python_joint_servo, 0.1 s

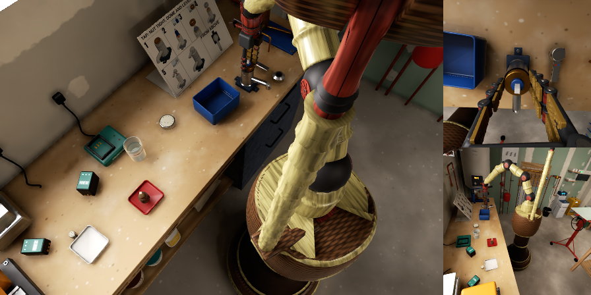R joints 16 27 32 79 1 43 137, 635 -167 1035, -1 1 -100, 44 -90 -1, 48. Torso joints 380. Base. Camera -136 375 2048, 42 -22 -88, -50 -87 -2
arm.servo_j([0.275, 0.469, 0.555, 1.375, 0.014, 0.747, 2.398])
arm.gripper.move(0.048)
torso.move(0.380)
base.move(0.000, 0.000, 0.000)

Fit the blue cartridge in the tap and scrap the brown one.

arm.servo_j([0.276, 0.473, 0.551, 1.372, 0.015, 0.754, 2.850])
arm.gripper.move(0.060)
